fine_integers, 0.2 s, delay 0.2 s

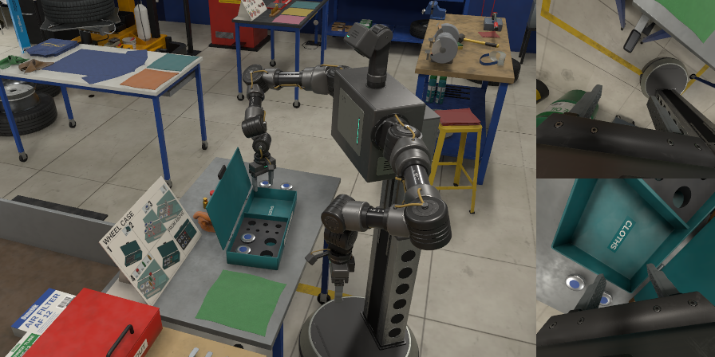R 376 -313 958, 0 0 -100, 92 40 0, 72. L 330 451 1071, 0 0 -100, -26 -97 0, 79. Base. Camera 773 1465 2168, -19 -82 -54, -97 24 -2
37618,-31297,95761,17263,26236,-46,7245,32978,45053,107135,31110,-4150,-44,7923,0,0,0

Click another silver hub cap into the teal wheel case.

34020,-40423,95091,19866,24306,-51,7246,32966,45097,107125,31114,-4151,-42,7923,9,1,5
